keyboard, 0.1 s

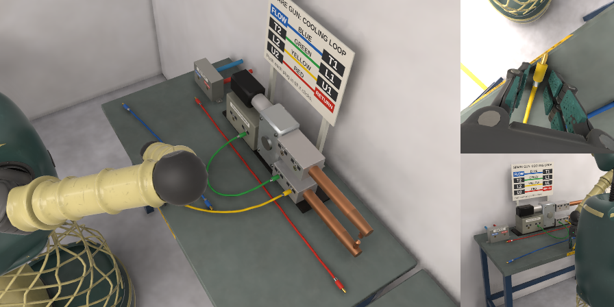R -233 1301 865, 0 100 -1, 36 1 93, 34. Camera 1321, 1 78 63, 100 -1 0

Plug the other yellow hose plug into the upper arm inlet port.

> x34
